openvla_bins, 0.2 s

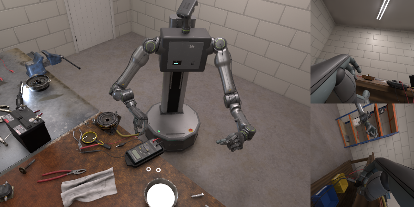R -102 179 1312, -15 99 4, 91 15 -40, 11, tips 16 42 148, 28 70 149, 7 72 150, -12 50 69, -26 48 63. L 360 221 1178, -95 32 -3, 0 10 100, 38, tips 18 -17 138, 17 -95 139, 8 -52 88, -12 -48 78, -26 -47 71. Camera 1843, 4 -75 -66

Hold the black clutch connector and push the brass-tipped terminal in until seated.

128 128 128 128 128 128 66 127 116 130 129 135 129 128 136 129 128 127 130 128 128 129 128 128 128 128 128 128 85 128 128 128 128 128 128 128 128 128 128 128 128 128 128 128
